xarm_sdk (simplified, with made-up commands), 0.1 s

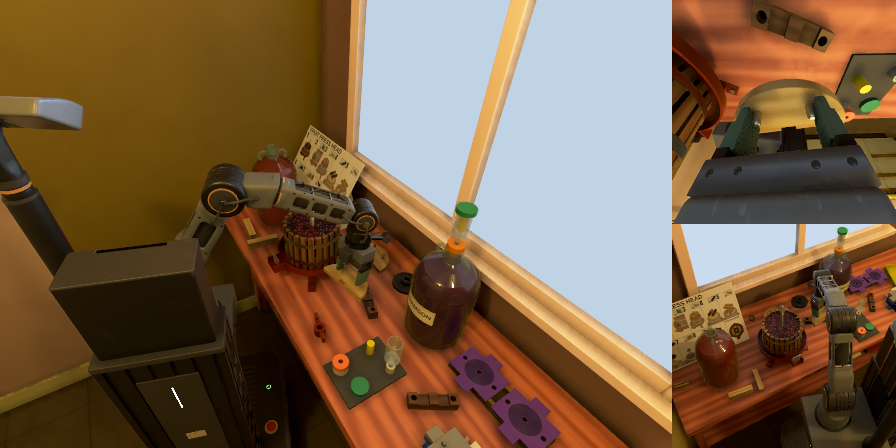R 6 -460 151, -6 12 -99, -88 -48 0, 69. Base. Camera -679 -255 874, 77 -18 -61, -21 -98 2
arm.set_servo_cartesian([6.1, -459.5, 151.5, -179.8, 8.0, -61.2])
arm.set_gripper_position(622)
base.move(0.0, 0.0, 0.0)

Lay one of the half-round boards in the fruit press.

arm.set_servo_cartesian([36.3, -470.0, 208.4, -179.4, 8.3, -62.6])
arm.set_gripper_position(532)
base.move(-0.1, 0.0, 0.0)
